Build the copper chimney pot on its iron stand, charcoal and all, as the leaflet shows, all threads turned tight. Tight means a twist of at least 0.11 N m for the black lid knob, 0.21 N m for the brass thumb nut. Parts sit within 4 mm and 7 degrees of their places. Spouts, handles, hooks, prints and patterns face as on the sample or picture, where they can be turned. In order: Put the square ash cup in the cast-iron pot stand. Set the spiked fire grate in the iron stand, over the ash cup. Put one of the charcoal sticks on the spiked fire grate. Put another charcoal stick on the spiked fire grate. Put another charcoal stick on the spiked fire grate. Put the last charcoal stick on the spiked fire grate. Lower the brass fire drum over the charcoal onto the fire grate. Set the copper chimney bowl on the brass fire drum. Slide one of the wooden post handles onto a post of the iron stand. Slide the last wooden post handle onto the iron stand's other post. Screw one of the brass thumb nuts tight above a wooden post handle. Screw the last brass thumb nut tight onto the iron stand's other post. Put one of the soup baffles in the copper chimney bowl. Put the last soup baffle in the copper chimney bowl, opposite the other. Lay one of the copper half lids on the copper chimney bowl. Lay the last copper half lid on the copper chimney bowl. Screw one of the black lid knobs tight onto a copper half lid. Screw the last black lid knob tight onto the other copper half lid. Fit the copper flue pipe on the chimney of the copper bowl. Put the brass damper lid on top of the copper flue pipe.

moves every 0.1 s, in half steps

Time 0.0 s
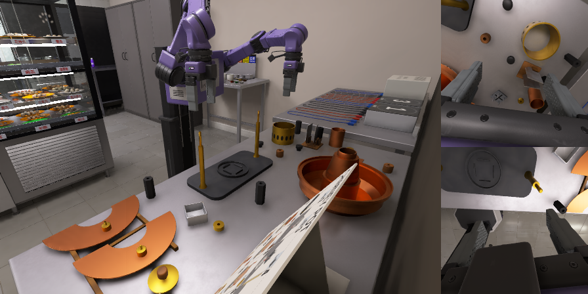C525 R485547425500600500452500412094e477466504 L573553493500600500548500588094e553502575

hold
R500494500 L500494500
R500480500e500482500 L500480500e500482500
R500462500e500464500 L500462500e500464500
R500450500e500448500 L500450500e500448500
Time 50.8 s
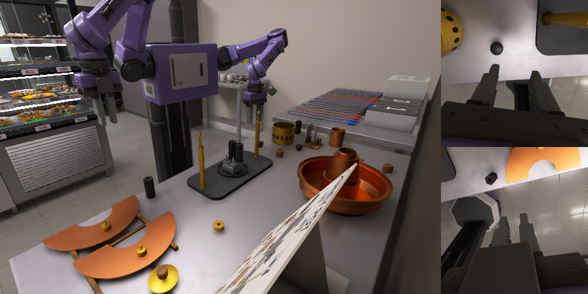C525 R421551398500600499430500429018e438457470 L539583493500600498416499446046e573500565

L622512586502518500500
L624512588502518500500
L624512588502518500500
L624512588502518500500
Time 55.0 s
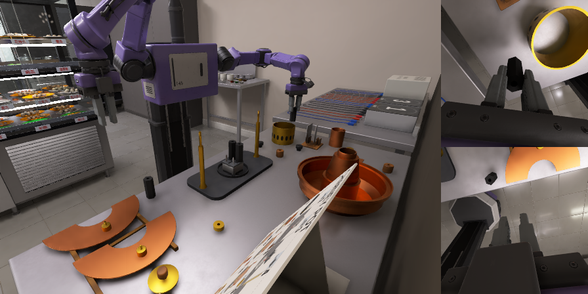C525 R421551398500600499430500429018e439457471 L590580528501600500402501481025e563521608

L394446427500512502500
L389464421500514500500
L385478419500514500500e527432434
L383486417498514502500
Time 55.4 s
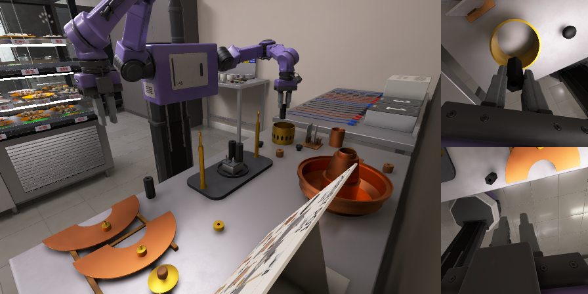C525 R421551398500600499430500429018e439457471 L573574516501600501401501488025e567510600

L383488415498514502500
L381488416498514502500
L381488416498514502500
L381490416498514502500
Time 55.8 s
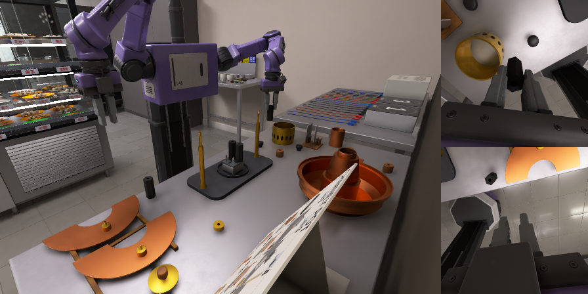C525 R421551398500600499430499429018e439457471 L554572502501600500400501496025e571500585

L381490416498514502500
L381490418500514502500
L383490415500514502500
L384490411498514502500
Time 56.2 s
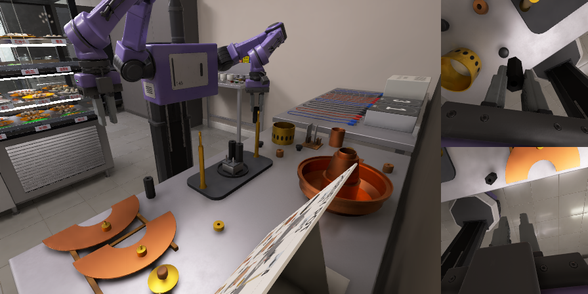C525 R421551398500600499430499429018e439457471 L536570489501600501400501504025e570493564

L390490405498514502500
L397490396498514502500
L410490387498514502500
L422492378498514502500
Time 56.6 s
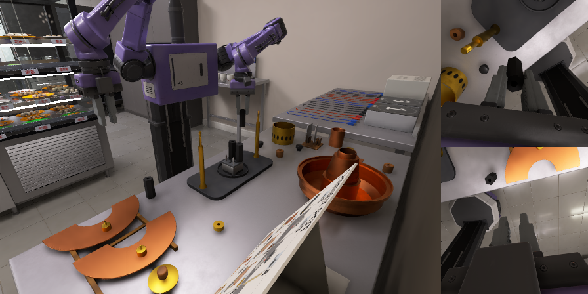C525 R421551398500600499430499429018e439457471 L520568473501600501401501511025e564490543

L431494371498514502500
L437494369498514502500
L441494368498514502500
L443496366498512502500
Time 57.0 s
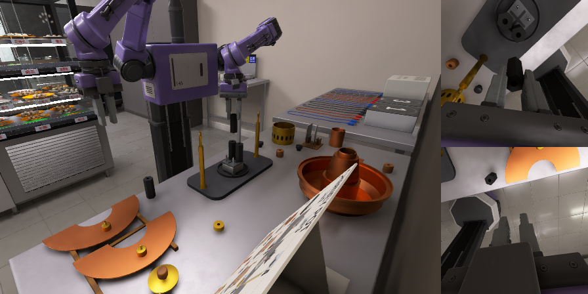C525 R421551398500600499430499429018e439457471 L510567452500600501402500519025e553491524

L448506380498512500500
L458522405
L473528438498506500500
L485524467
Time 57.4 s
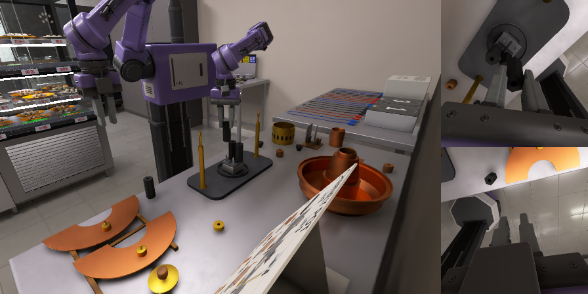C525 R421551398500600499430500429018e439457471 L503570438500600501403500524025e541496511

hold
hold
hold
hold
L500518498
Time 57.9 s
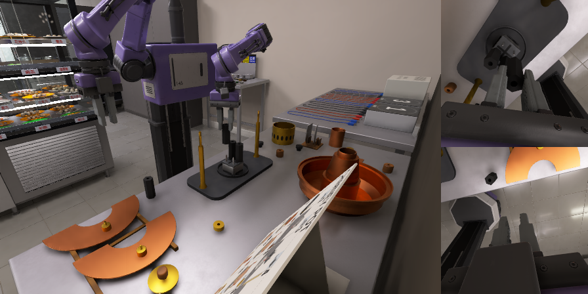C525 R421551398500600499430500429018e439457471 L503571437500600500403500524025e540498509

L500538498498500500500
L502552498
L500554500
L500544500
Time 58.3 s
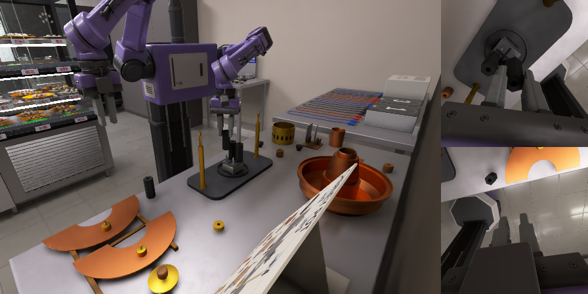C525 R421551398500600499430500429018e439457470 L503578436500600499403500524025e541501508

L498536500
L500528500
L500526500
L502532500
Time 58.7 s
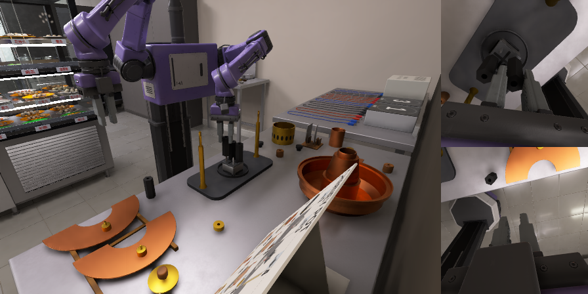C525 R421551398500600499430500429018e439457471 L503583436500600499403500524025e541504507

L502538500
L500536500
L500528500
hold
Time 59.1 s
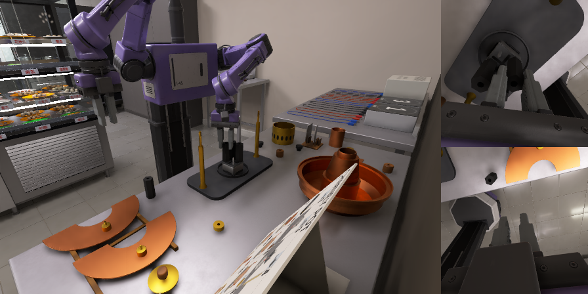C525 R421551398500600499430500429018e439457471 L503589436500600500403500524025e541507507

L500506500
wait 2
L500502502500500500510
L500502502500500500505
hold
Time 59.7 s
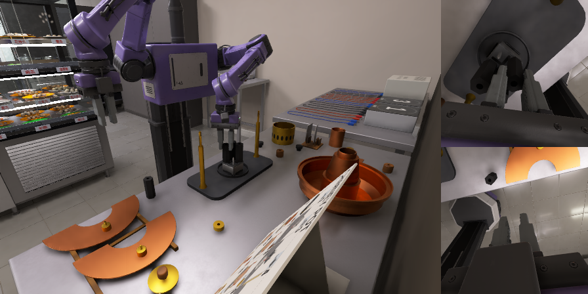C525 R421551398500600499430500429018e439457470 L503590436500600499403500524025e541507507

hold
L500502500
hold
L500486500
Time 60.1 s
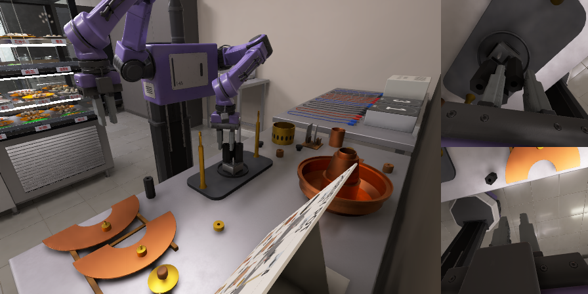C525 R421551398500600499430500429018e439457470 L503590436500600499403500524030e541508506

L500464502
L511438511500496500500
L526416528500492500500
L546406548500486500500
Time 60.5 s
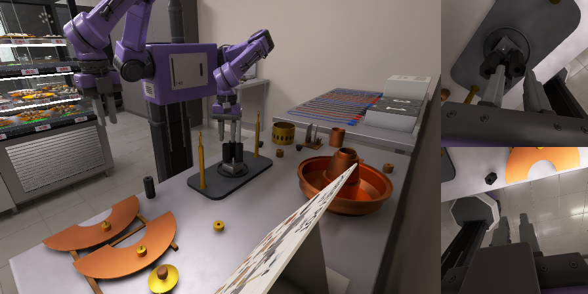C525 R421551398500600499430500429018e439457470 L505580438500600499402500521030e542503509

L561406563500482500500
L570412574500480500500
L577418580502478500500
L579426584502476500500
